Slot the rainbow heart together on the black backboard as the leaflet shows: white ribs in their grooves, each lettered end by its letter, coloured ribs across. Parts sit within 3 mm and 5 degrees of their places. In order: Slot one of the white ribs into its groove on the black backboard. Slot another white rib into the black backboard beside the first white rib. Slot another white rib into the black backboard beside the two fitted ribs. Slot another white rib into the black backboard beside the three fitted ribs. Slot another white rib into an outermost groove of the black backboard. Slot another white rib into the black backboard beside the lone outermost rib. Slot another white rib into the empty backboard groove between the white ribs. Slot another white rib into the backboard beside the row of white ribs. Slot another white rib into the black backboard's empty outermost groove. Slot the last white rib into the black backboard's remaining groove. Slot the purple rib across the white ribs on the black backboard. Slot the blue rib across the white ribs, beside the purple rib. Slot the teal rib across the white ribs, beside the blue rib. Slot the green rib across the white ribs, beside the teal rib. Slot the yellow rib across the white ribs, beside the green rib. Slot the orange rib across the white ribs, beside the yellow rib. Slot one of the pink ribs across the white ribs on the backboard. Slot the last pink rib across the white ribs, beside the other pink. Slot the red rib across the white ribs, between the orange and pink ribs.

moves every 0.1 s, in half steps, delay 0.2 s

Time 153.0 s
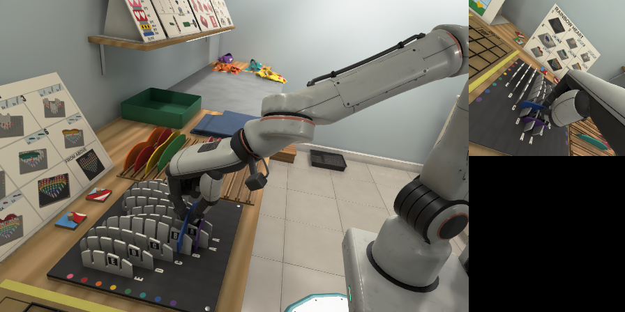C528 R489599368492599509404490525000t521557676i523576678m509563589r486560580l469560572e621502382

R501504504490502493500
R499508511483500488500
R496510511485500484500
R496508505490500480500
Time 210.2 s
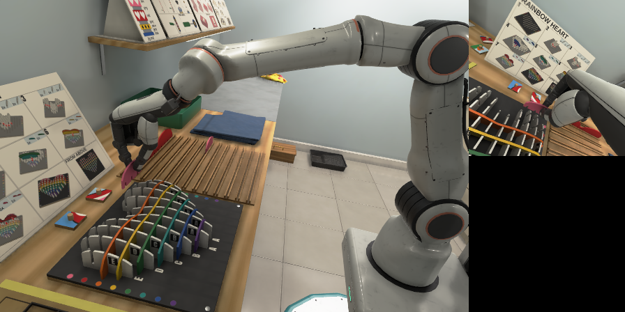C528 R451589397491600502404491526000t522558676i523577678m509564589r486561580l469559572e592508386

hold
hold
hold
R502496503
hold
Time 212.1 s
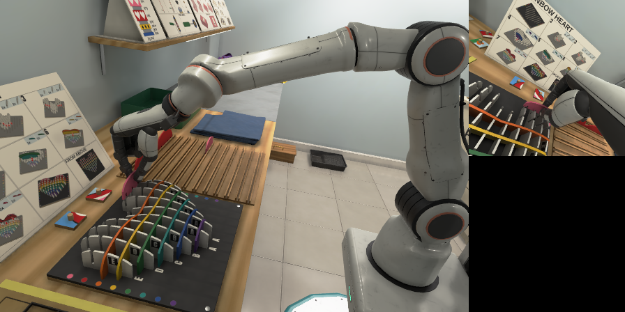C528 R452596397491600502404491527000t522558676i523577678m509564589r486561580l469559572e590509386

R503520500
R501514502
R501514502
R503518500
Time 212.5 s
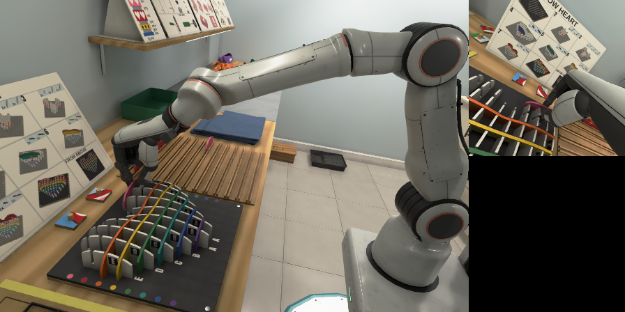C528 R452602397491600502404491527000t522558676i523577678m509564589r486561580l469559572e589509386

R503512500
hold
hold
Rt502509497i502490497
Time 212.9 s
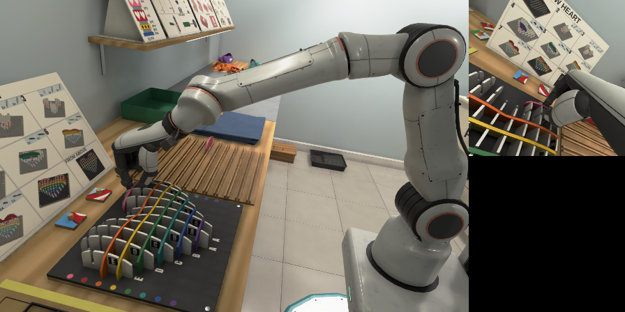C528 R452605397491600502404491527000t522558676i523577678m509564589r486561580l469559572e588510386

R501496502t501503499i501497499
Rt500499500i500501500
R503496500t500499500
R503494500t500498500i499502500
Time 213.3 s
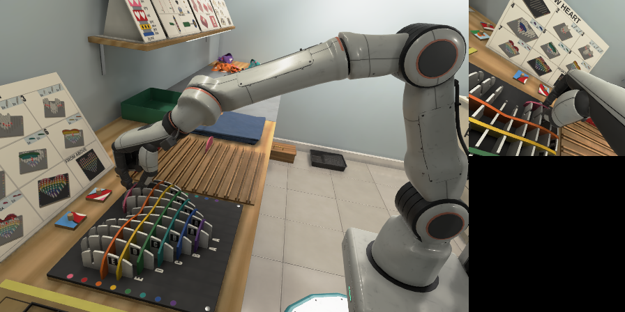C528 R452605397491600502404491527000t522557676i524578678m509564589r486561580l469559572e588510386

R503490500
R501486502
R501484502
Rt500499500m500500503r500499502l500499502
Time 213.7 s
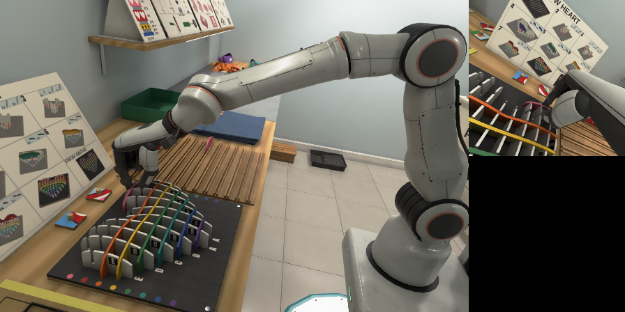C528 R452604397491600502404491527000t522555676i523580678m509564589r486561580l469559572e588510386

R503496500t500498500i500501500m500501506r500500505l501497507
Rt500497500m500499506r500498505l501498505
Ri500501500m499498510r500495506l502497505
R503494500t500497500i499503500m499498508r500496506l501499506
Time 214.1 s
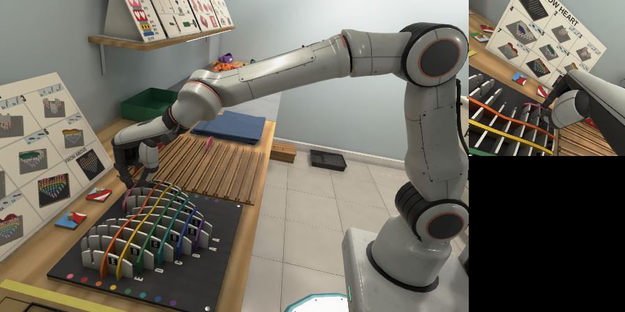C528 R452602397491600502404491527000t521554676i523580678m509564591r486561581l468558573e589510386

R503472500m500501505r500498505
R501450502m500500503l500501504
R501446502500508500500m500500503r500500503
R502458503499518498500l501500502
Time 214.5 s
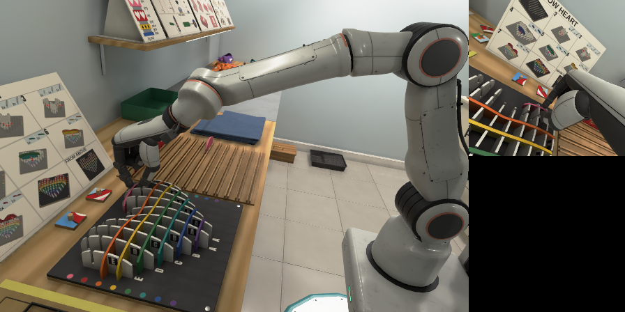C528 R452601397491600502404491527001t521550676i522583678m509562602r486556590l470555582e589509386

R506468505499526496500m500500502r500501502
R509472508499532496500r500501501
R511476514499534496500
R513480517500534497500
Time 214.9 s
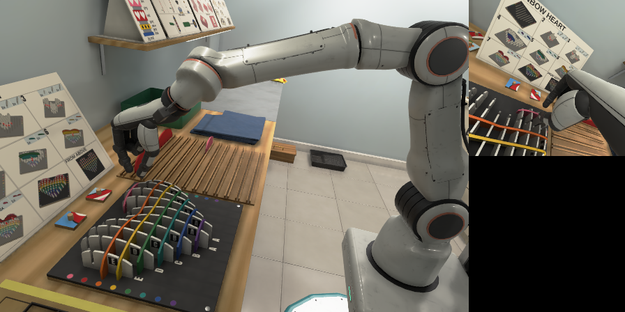C528 R452591398493600502408492538002t521550676i522584678m509562605r486557593l470555585e591509385

R516484518500534497500
R519486518499534496500
R519488521499532496500
R519492521499532496500
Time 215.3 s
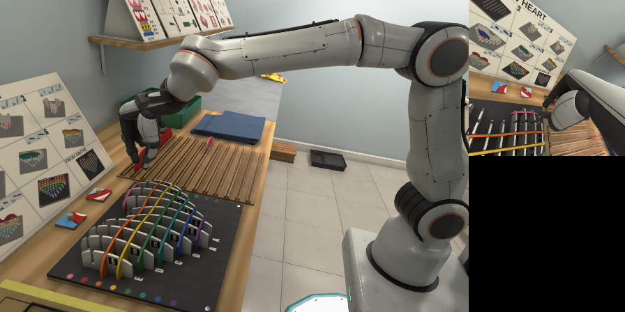C528 R455587401495600502419494558002t521550676i522584678m509562606r486557593l470555585e590509383

R519492521499534496500
R520492520499534496500
R520494523498534494500
R520496523498532494500
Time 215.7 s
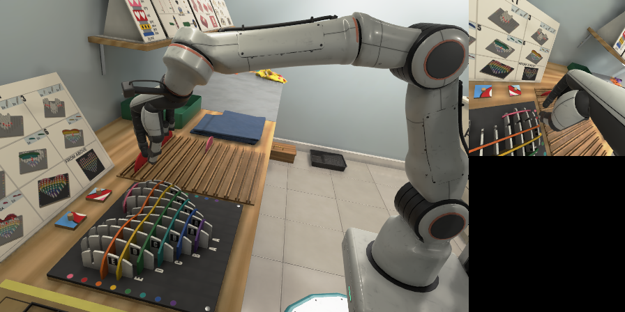C528 R459585405497600501436497577002t521550676i522584678m509562606r486557593l470555585e588510383

R520498523498532497500
R521498521498534497500
R521496524498534497500
R521498524498534497500
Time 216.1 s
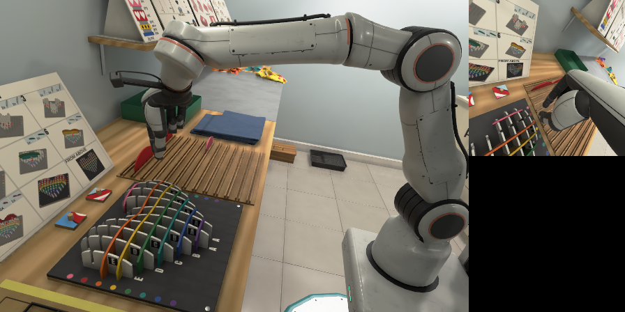C528 R463584410500600499460501592002t521550676i522584678m509562606r486557593l470555585e584512383

R520498523498532497500
R520498523498532497500
R523500523496534498500
R523500523496534498500
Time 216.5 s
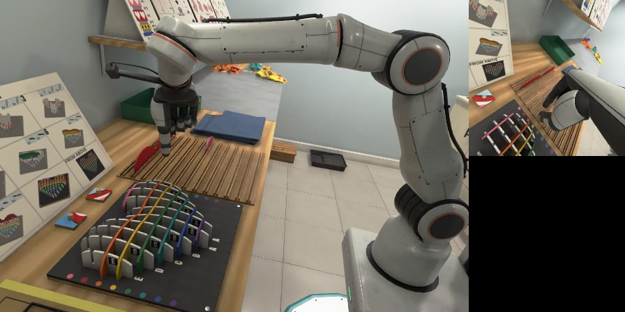C528 R467583414500600497484503599002t521550676i522584678m509562606r486557593l470555585e581514384

R523500523496534498500
R521500524496532498500
R521500524496532498500
R521500521496532498500
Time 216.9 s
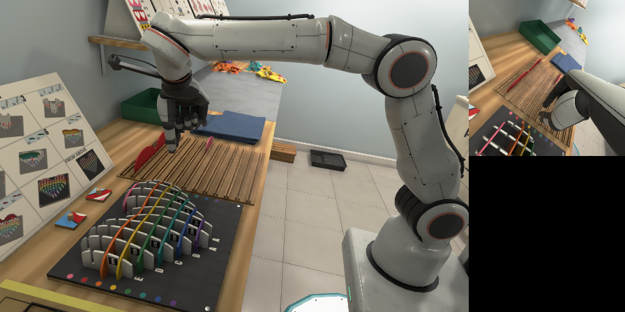C528 R472583419499600493510507599002t521550676i522584678m509562606r486557593l470555585e577516385

R521502521496534498500
R521500524497534500500
R521500524497532500500
R523500523497532500500
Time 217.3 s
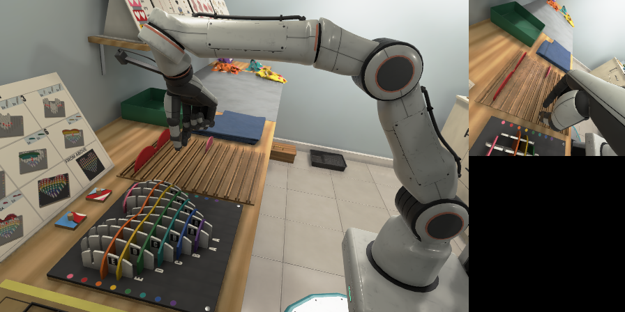C528 R476583424497599490535510593002t521550676i522584678m509562606r486557593l470555585e574518388

R524500522496534501500
R521500521496532501500
R523500523497532500500
R523500523497534500500
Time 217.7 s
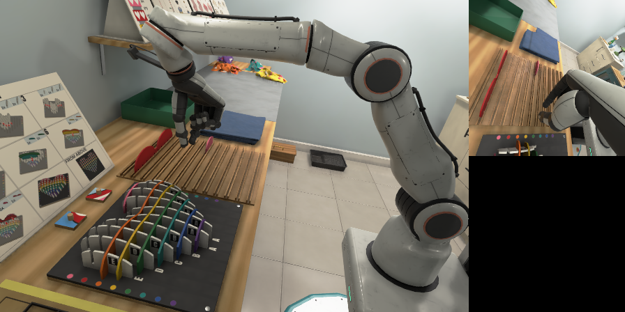C528 R480583428493599489557513581002t521550676i522584678m509562606r486557593l470555585e572520391

R523498520497534502500
R523500520497532502500
R524500522497532502500
R523502523498532501500
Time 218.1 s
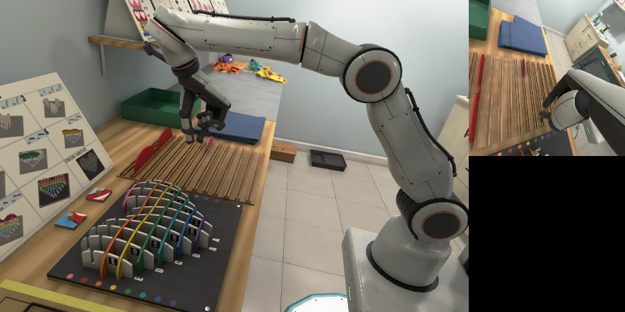C528 R484583433490599489573515566002t521550676i522584678m509562606r486557593l470555585e571522395

R521502521498534501500
R523502520497534502500
R523502520497532502500
R523502520497532502500
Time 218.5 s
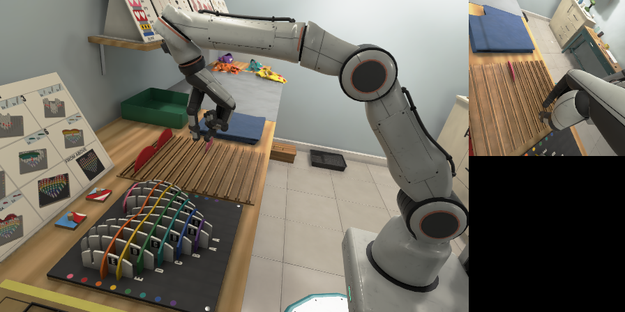C528 R488584438484598491589518543002t521550676i522584678m509562606r486557593l470555585e571522398

R522504519498532501500
R522504519500532503500
R523506517500532503500
R523506517498532504500
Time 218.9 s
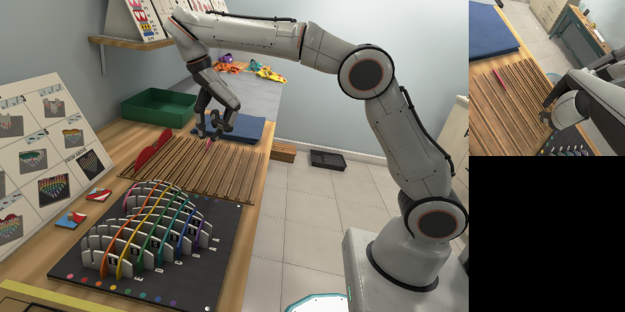C528 R492584442480598493595521522002t521550676i522584678m509562606r486557593l470555585e572522402

R522508519498534504500
R521510517500534503500
R515514513500530503500
R512516509501528504500
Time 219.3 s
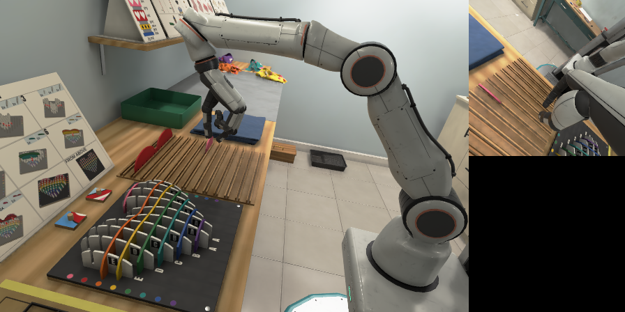C528 R496586446476597498597523497002t521550676i522584678m509562606r486557593l470555585e575521405

R508512504501518502500
hold
hold
hold
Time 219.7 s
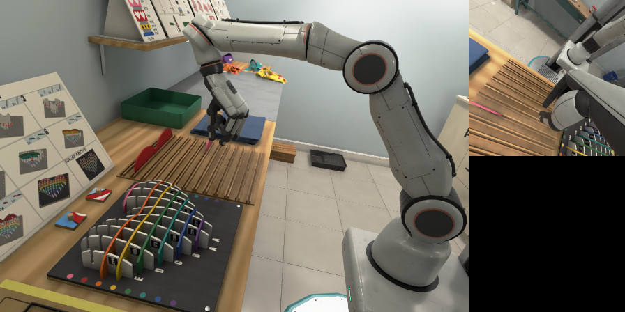C528 R499590449474597504593526475002t521550676i522584678m509562606r486557593l470555585e576520406

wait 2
R502498499
hold
R502500499
hold
R502498499
B500499500
B503492500
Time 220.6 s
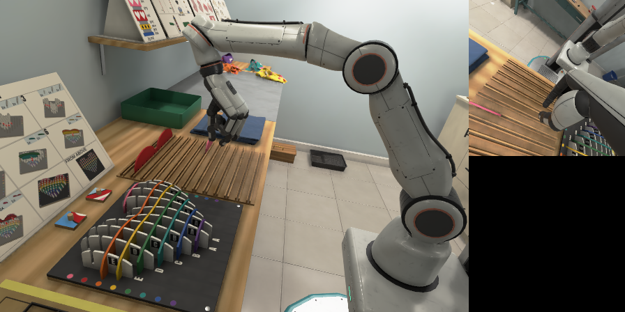C528 R499590449475597504593525475002t521550676i522584678m509562606r486557593l470555585e576520406

B509479500
B515466500
R502502506498500501500 B520456500
B522450499
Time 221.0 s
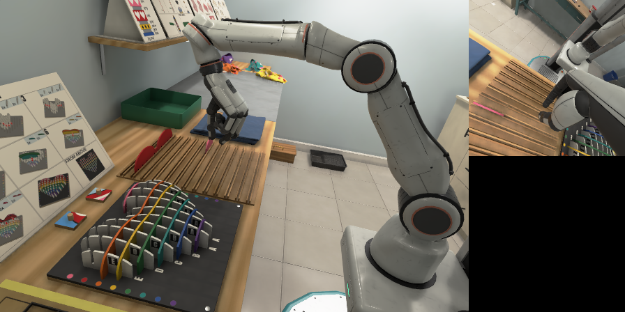C528 R498589452475597505593526475002t521550676i522584678m509562606r486557593l470555585e576520411

R503498500 B522451499
B520456500
B516465500
B510477500
